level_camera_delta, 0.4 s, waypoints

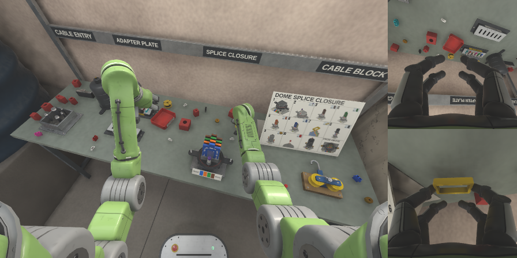R 293 737 608, 30 84 45, -83 0 55, 64, tips 18 -38 147, 18 43 147, -18 19 144, -18 -19 144. L -189 465 474, 0 87 50, -100 0 0, 29, tips 18 23 147, 18 -22 146, -18 -22 146, -18 22 146. Base. Head 0 52. Camera 1598, 0 79 61, 100 0 0

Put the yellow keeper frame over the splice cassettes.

R435431502500453500484t500513499i500481498m500499500r500501500 L500500500t500500500i500499501m500500500r500500500 B499500500
